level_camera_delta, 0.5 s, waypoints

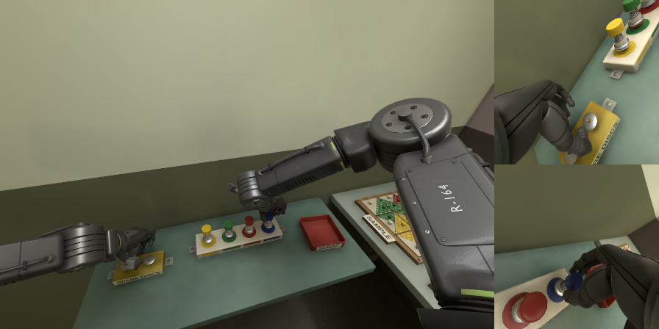R 67 474 411, -2 100 -1, 68 2 73, 27, tips 13 20 105, 20 59 106, 6 60 105, -8 34 56, -18 32 50. L -273 502 301, 0 100 0, -14 0 -99, 24, tips 13 -14 91, 13 -65 92, 5 -37 63, -8 -34 56, -18 -32 50. Base. Camera 1319, 0 56 83, 100 0 0

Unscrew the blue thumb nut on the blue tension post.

R501497501501528498480t501514496i499491498m499493498r500500498l500500498 L500500500500500500499t500499499i499501500m500500500r500500500l500500500
